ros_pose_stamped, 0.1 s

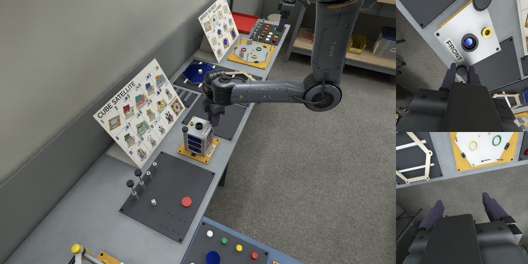R 170 -441 278, 0 0 -100, 0 -100 0, 94. L 278 269 151, -1 -1 -100, 74 -68 0, 30. Base. Camera 55 901 862, 27 -59 -76, -91 -42 0
right_pose: {position: {x: 0.1700, y: -0.4405, z: 0.2779}, orientation: {x: -1.000, y: -0.001, z: 0.000, w: 0.000}}
right_gripper: {position: 0.0940}
left_pose: {position: {x: 0.2784, y: 0.2685, z: 0.1506}, orientation: {x: 0.916, y: 0.402, z: -0.005, w: 0.001}}
left_gripper: {position: 0.0295}
base: {forward: 0.0000, left: 0.0000, turn_left: 0.000}

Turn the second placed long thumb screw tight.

right_pose: {position: {x: 0.1701, y: -0.4404, z: 0.2779}, orientation: {x: -1.000, y: -0.001, z: 0.000, w: 0.001}}
left_pose: {position: {x: 0.2792, y: 0.2689, z: 0.1516}, orientation: {x: 0.807, y: 0.590, z: 0.000, w: 0.002}}
base: {forward: 0.0000, left: 0.0001, turn_left: 0.000}
